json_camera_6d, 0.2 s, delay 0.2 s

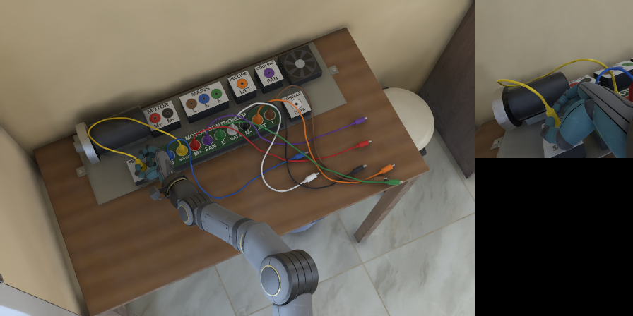R -241 10 1453, -87 0 49, 18 -93 32, 3, tips 15 28 90, 15 49 91, 5 37 53. Base. Camera 1424, -1 -35 -94
{"arm": {"position": [-0.241, 0.010, 1.453], "rotation": [-0.455, -0.366, -0.812, 0.178, -0.931, 0.320], "gripper": 0.003, "thumb": [0.015, 0.028, 0.090], "index": [0.015, 0.049, 0.091], "middle": [0.005, 0.037, 0.053]}, "base": [0.000, 0.000, 0.000]}

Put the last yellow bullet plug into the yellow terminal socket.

{"arm": {"position": [-0.244, 0.013, 1.464], "rotation": [-0.456, -0.371, -0.809, 0.179, -0.929, 0.325], "gripper": 0.000, "thumb": [0.016, 0.033, 0.088], "index": [0.016, 0.043, 0.089], "middle": [0.005, 0.037, 0.053]}, "base": [0.000, 0.000, 0.000]}
